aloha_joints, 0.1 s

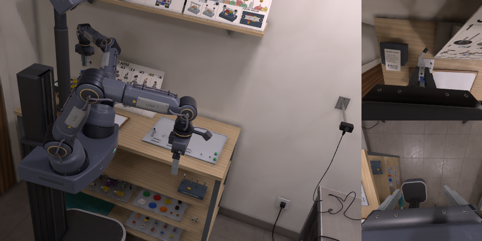R joints -16 31 -7 71 -16 82 13, 527 -188 360, 0 0 -100, 0 -100 0, 110. L joints 112 50 -56 39 57 91 -61, -288 691 236, 0 0 -100, 99 -13 0, 14. Torso joints 583. Base. Camera 665 -1159 1136, -13 84 -52, 96 23 13
[1.961, 0.878, -0.982, 0.687, 1.003, 1.588, -1.059, 0.12, -0.280, 0.533, -0.125, 1.240, -0.283, 1.439, 0.218, 1.00, 0.583, 0.000, 0.000, 0.000]

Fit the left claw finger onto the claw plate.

[1.972, 0.895, -0.973, 0.674, 1.011, 1.575, -1.062, 0.00, -0.280, 0.533, -0.126, 1.241, -0.284, 1.438, 0.219, 1.00, 0.583, 0.000, 0.000, 0.000]
